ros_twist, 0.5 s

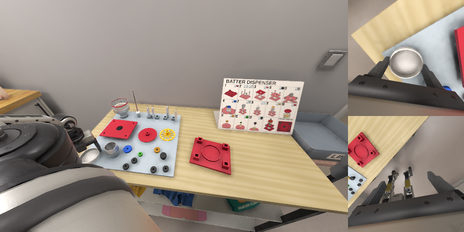R 365 -172 330, 0 0 -100, 0 -100 0, 110. L 97 575 31, 0 0 -100, 99 -17 0, 84. Base. Head 39 39. Camera 107 54 532, 60 49 -63, 63 -78 0

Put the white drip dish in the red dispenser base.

right_twist: {linear: {x: 0.000, y: 0.000, z: 0.000}, angular: {x: 0.00, y: 0.00, z: 0.00}}
right_gripper: {position: 0.110}
left_twist: {linear: {x: 0.016, y: -0.019, z: 0.142}, angular: {x: 0.00, y: 0.00, z: 0.00}}
left_gripper: {position: 0.073}
cmd_vel: {linear: {x: 0.000, y: 0.000}, angular: {z: 0.000}}
head: {pan: 0.00, tilt: 0.00}
